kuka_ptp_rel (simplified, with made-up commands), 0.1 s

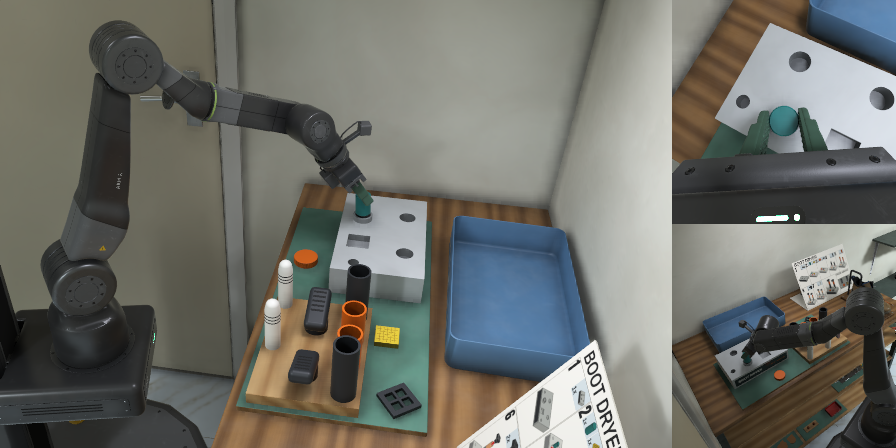R joints -24 26 84 -7 35 12, 635 172 941, 55 17 -82, 29 -96 -1, 32. Torso joints 300. Base. Camera 394 -1035 1673, 13 82 -55, 99 -12 5

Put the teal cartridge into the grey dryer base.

PTP_REL {A1 0.01, A2 0.05, A3 0.12, A4 -0.03, A5 -0.18, A6 0.03}
GRIP(23.5)
